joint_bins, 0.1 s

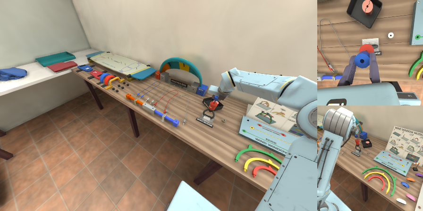R joints 2 37 44 84 -62 61 -149, 641 238 1032, 41 5 -91, 12 -99 0, 31. Torso joints 468. Base. Camera 6 234 1459, 58 44 -69, 60 -80 0

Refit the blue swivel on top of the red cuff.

128 129 127 128 127 127 129 88 128 128 128 128
